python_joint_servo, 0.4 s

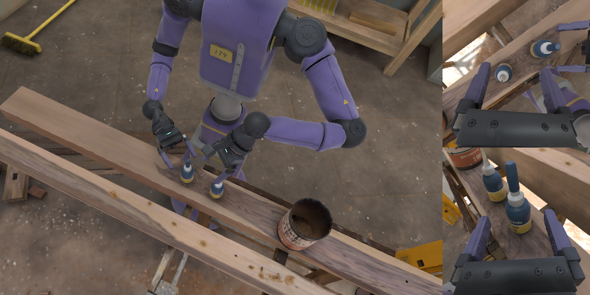R joints -10 20 -18 101 -85 37 -86, 307 -22 944, 52 83 -21, 85 -53 0, 68. L joints 57 55 -72 130 -129 66 33, 333 81 1030, 40 -35 -85, -66 -75 0, 62. Torso joints 480. Camera 693 169 1760, -50 -11 -86, -41 91 12
right.servo_j([-0.173, 0.357, -0.306, 1.759, -1.479, 0.653, -1.508])
right.gripper.move(0.068)
left.servo_j([1.002, 0.954, -1.258, 2.264, -2.252, 1.157, 0.579])
left.gripper.move(0.062)
torso.move(0.480)

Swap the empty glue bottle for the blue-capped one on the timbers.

right.servo_j([-0.076, 0.251, -0.360, 1.588, -1.488, 0.639, -1.589])
left.servo_j([1.167, 0.795, -1.246, 2.246, -2.095, 1.303, 0.566])
torso.move(0.479)
